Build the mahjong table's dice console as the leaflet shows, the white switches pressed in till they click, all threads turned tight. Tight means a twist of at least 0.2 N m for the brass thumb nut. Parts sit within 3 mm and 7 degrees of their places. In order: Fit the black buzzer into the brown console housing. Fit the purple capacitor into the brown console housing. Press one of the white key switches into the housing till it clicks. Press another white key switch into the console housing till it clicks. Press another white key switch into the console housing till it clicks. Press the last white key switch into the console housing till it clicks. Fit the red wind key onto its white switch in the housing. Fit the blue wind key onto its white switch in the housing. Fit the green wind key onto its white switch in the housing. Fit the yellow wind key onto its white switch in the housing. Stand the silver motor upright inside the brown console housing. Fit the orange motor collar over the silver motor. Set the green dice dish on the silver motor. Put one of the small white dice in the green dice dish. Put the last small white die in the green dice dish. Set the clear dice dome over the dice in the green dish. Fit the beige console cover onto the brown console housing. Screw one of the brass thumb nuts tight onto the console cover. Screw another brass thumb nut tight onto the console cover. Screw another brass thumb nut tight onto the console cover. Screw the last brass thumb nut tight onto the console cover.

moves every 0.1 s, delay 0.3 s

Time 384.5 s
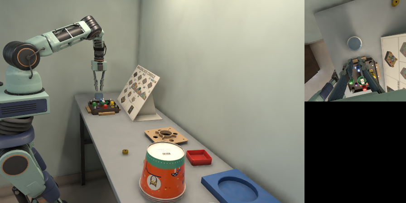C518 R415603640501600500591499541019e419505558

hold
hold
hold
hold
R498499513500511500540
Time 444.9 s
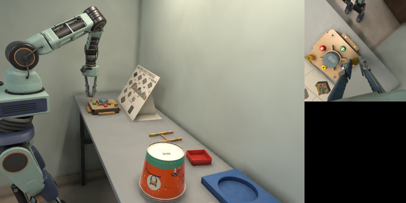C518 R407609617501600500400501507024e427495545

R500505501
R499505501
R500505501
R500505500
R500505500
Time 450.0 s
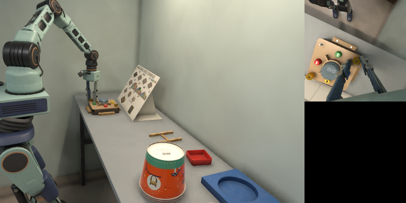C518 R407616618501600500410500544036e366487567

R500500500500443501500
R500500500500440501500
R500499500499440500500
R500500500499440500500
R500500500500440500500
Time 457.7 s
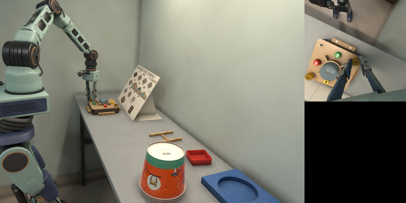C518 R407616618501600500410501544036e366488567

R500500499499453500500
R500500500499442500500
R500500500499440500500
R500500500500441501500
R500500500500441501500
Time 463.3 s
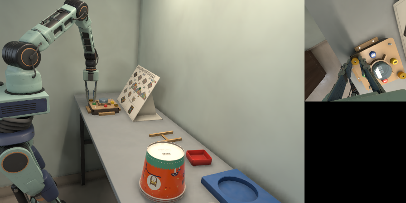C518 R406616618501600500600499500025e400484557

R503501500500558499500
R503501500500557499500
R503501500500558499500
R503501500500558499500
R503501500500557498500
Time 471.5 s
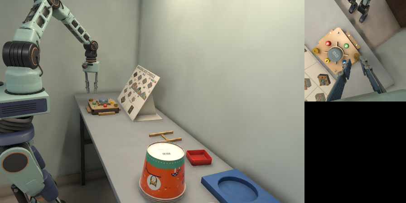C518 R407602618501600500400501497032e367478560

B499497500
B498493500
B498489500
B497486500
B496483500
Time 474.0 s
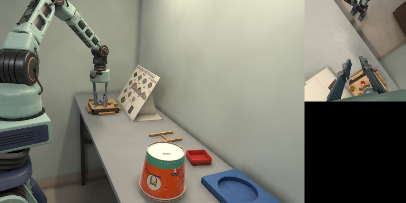C518 R436602552501600500400501497032e395478496

B496479500
B496482500
B497486500
B497490500
B498494500
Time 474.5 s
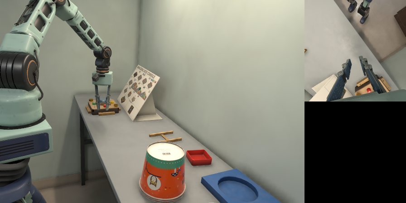C518 R440602541501600500400501497032e400478484

hold
hold
hold
R509489493500496500508
R520478484500491500500
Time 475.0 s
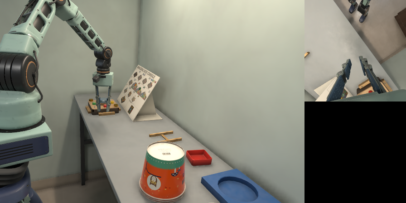C518 R441602539501600500400501497032e401478481

R531477476500487500500
R538482471500484500500
R541486468499483500500
R541489467499484500500
R540491467499485500500
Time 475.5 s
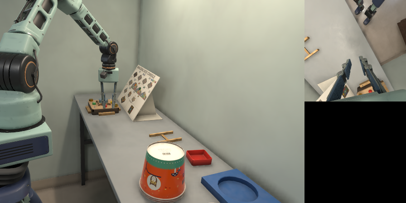C518 R454593529501600501402502479035e408471474

R541492466499485500500
R541493465500485500500
R540494466500486500500
R540495464499486500500
R539496464499486500500
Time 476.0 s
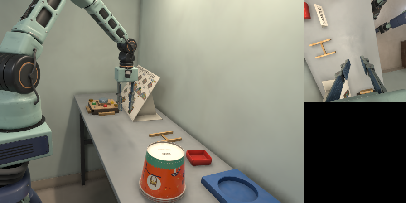C518 R478588510501600501414501450040e422466465

R538497463500486500500
R537497462500487500500
R537497461500487500500
R536498461499487500500
R536499460499486499500
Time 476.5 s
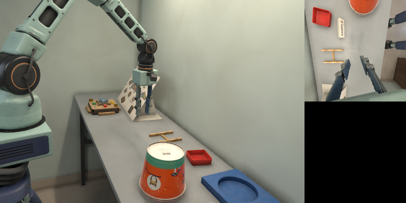C518 R500586490500600500429500429040e435465457

R535500459500486499500
R533500459500487500500
R532500457500487500500
R531501456500487500500
R530502456500487500500
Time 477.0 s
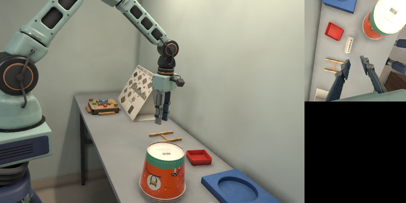C518 R519585468500600500449500414040e447467448

R529503456499487499500
R529504454499486499500
R527504454500486500500
R526505452500487500500
R525505453500487500500
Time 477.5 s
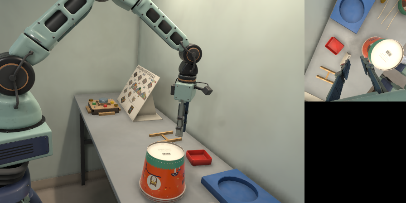C518 R535587444500600500473500404040e459471437

R524506453500487500500
R524508453500487499500
R523509452500486499500
R522510452499486499500
R521512453500487499500
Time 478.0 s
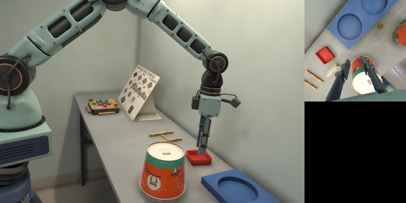C518 R549590418500600500498500400040e471478424

R520515453500487500500
R519517453500486500500
R519521455500485499500
R518525457499486499500
R515532464499490499500
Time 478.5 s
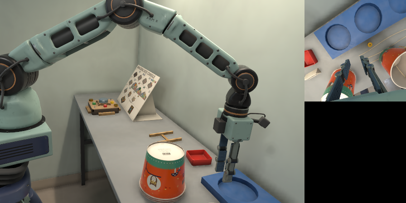C518 R560598393499600500524500403040e481491409

R511536473500494499500
R506533485
R503525495
R501514500
hold
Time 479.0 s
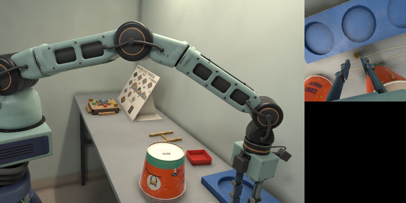C518 R567615378499600500537500407040e488510397

hold
hold
hold
R500509500
R500518500
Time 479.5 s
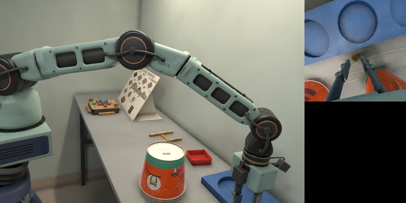C518 R567617378500600500536500407040e488512397

R500521500
R501517500
R500510500
hold
hold
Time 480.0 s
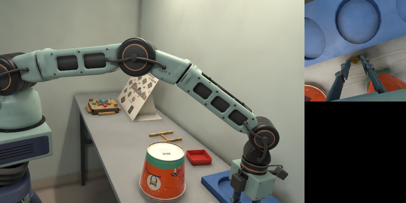C518 R567624378500600500536500407040e490517397

R500499500500499500480
hold
hold
hold
hold
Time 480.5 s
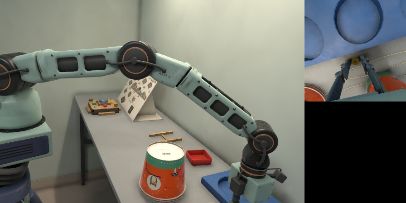C518 R567625378500600500537500407027e490518397

hold
R500498500500500500492
R501487500
R501474500
R500463500
R499458500
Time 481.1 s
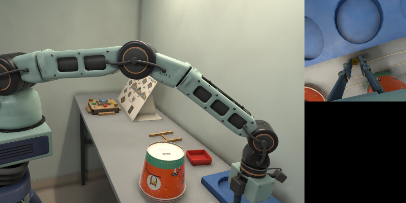C518 R567623378500600500537500407026e489516397

R500459500
R500464500
R500473500
R500480500
R500491500
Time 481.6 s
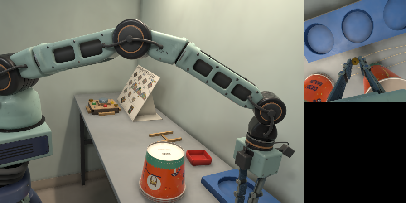C518 R567601378500600500537500407025e486504398

R500497500
hold
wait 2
B500501500
B501503500
B501506500
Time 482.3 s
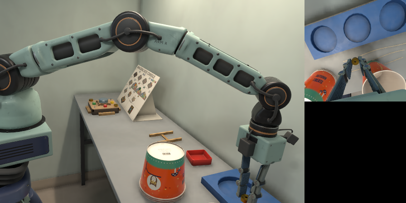C518 R567597378500600500537500407025e485502398

R500500500 B502508500
B502510500
B502511500
B503513500
B503515500
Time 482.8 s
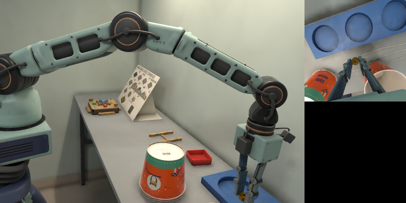C518 R565598381500600500537500407025e484502401

B504517500
B504518500
B505520500
B505522500
B505524500
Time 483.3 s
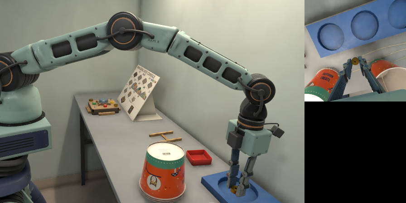C518 R562597389500600500537500407025e480502409

B505525500
B505526500
B506527500
B507529500
B507530500
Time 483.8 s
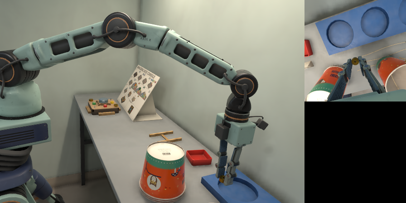C518 R556598402500600500537500407025e475502421

B507532499
B507533499
B507534500
B507535500
B508536500
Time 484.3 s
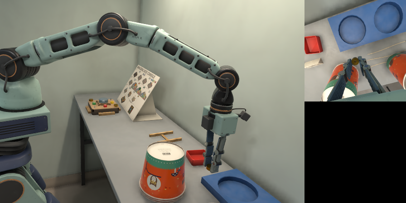C518 R549598418500600500537500407025e468502436

B508537500
B508538500
B508539500
B509539500
B509540500
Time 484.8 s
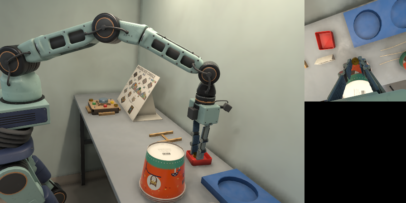C518 R541597437500600500537500407025e460502455

B509540500
B508540500
B509541500
B509541500
B509541500
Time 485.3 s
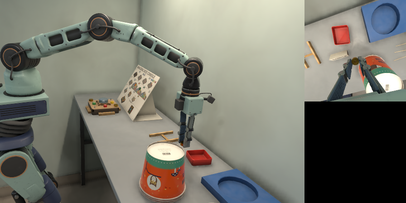C518 R532598457500600500537500407025e451502475

B509541499
B509541499
B509540500
B509540500
B509540500
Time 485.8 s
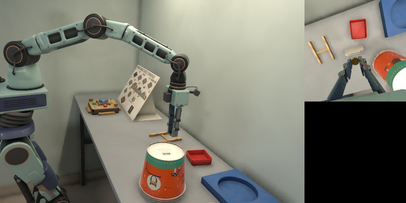C518 R523598478500600500537500407025e442502496

B508540500
B508540500
B508539500
B508538500
B508537500
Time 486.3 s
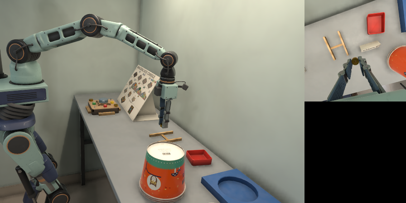C518 R514597496500600500537500407025e433502516

B508536500
B508535500
B508534500
B507533500
B507532500
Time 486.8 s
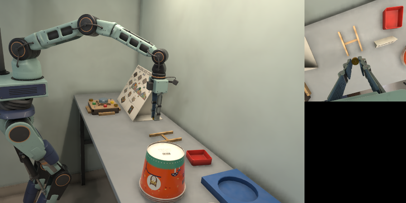C518 R506598517500600500537500407025e425502535

B507531500
B506529500
B506528499
B506527499
B505525500
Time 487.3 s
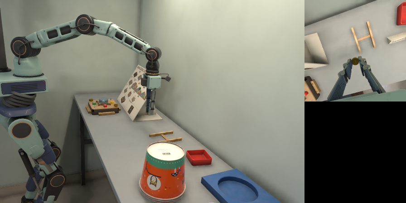C518 R499598531500600500537500407025e418502551

B505524500
B505522500
B505520500
B504518500
B503517500
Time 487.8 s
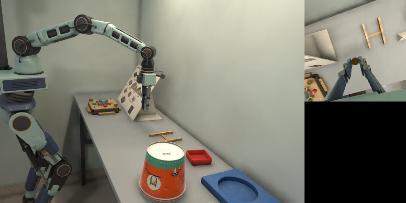C518 R493597544500600500537500407025e412502564

B503515500
B503513500
B503511500
B502510500
B501508500
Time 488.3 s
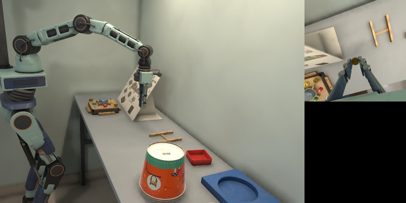C518 R490597551500600500537500407025e409502572

B501506500
B501504500
hold
hold
hold
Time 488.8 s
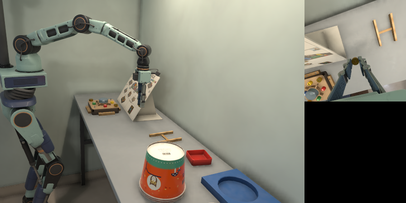C518 R489597555500600500537500407025e407502575

R493499511500482500500
R485498522500463500500
R478497531500453500500
R475498536500450500500
R473498539500449500500
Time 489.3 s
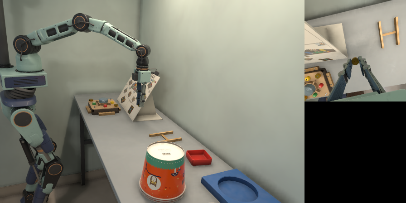C518 R484597561500600500567499426025e405497577

R472498541500448501500
R471499541500448501500
R470499542500448501500
R470499543500450500500
R470500543500450500500
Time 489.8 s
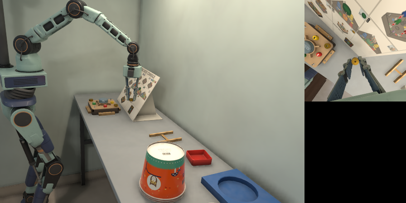C518 R471597580500600499600500504025e396481580

R471501542500450501500
R471501542501450501500
R470502543501449501500
R470503542500449501500
R471505541500449501500
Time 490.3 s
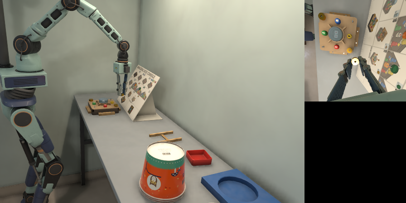C518 R454597603501600499555501583025e389473582

R472508540500449500500
R475512536501453500500
R477516531501459501500
R486518519501476501500e513514497
R495518508e512514496
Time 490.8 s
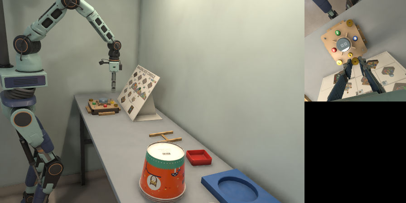C518 R439601624501600499465502594025e388471585

R499512501500499500500e508509498
R500505500500500500500e503503500
R500500500
hold
hold
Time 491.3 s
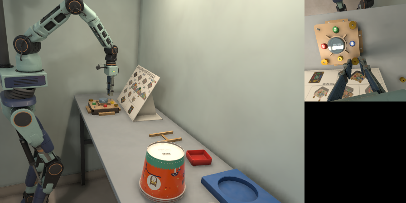C518 R435608629500600499445501584025e393476585

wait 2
R500501500
R501503501
R502504502
R502504502
R502505501
R502505501
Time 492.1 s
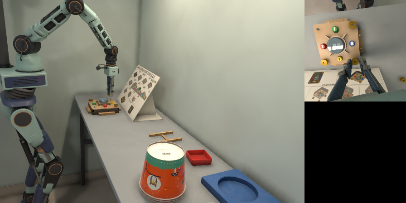C518 R435609630500600499446501584025e393477585

R501505500
R500504500
R500505500
R500505500
R500505501
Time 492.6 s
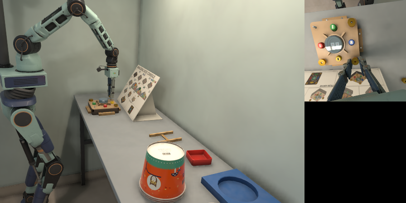C518 R436612630500600499446501584025e395479586

R500505501
R500505500
R500505499
R500504499
hold
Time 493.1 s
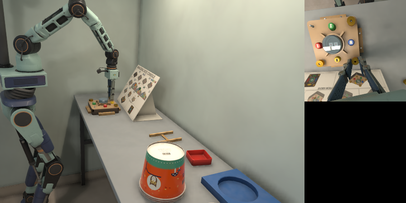C518 R436615630500600499446501584024e396481587

hold
R500502500500523500500
R500502500500546500500
R500502500499555500500
R500502500499557500500
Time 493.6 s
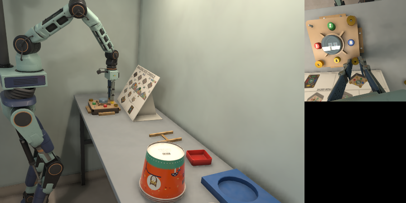C518 R436615630500600499457501590024e396480588

R500502499500557500500
R501502499500557500500
R501502499499557500500
R501502499499557500500
R501502499499558500500
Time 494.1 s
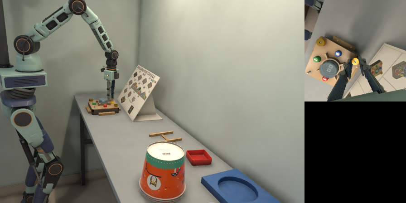C518 R436615630500600500564500577024e392477598

R501502499499558500500
R501502499499557500500
R501502498499556500500
R501502498499557500500
R501502498499557499500
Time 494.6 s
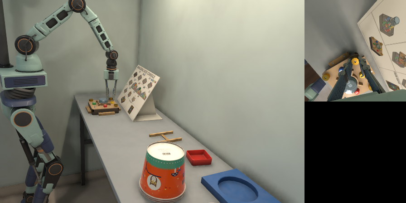C518 R436615631500600500600500493024e389475609

R501502498499557499500
R502502498499558500500
R502502498499558500500
R502502497499557499500
R502502497499557499500
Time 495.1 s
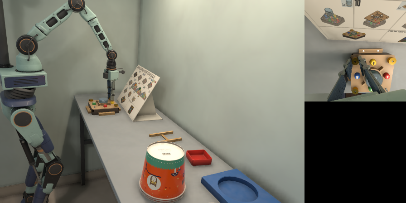C518 R436615631500600500534500406024e385475619

R502502497499558499500
R501502497499557499500
R502502497499557499500
R502502497499557499500
R502502497499557499500
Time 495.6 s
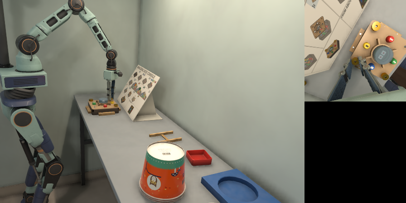C518 R436615631500600500444500417024e380477629

R502502497499557499500e490512525
R502502497499557499500
R502502497499557499500
R502502496499557499500
R502502496498557499500
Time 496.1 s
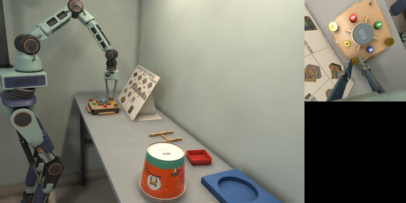C518 R436615631500600501402500518024e376482641

R502502497498556499500
R502502497499547499500
R502502497499539499500
R502502496499528499500
R502502497499519499512
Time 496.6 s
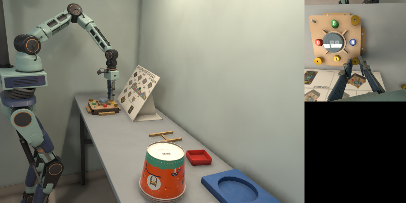C518 R436615631500600500452500587024e372488649

R502502497499510499500
hold
hold
R500500500499496500500
R500500500499476500500
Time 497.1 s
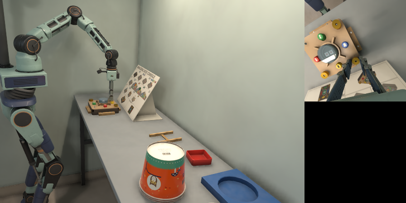C518 R436616630500600500480500598036e371491652

R500500500500453501500
R500500499500442501500e507487485
R500500500500440501500
R499500501500440501500
R500499500500440501500
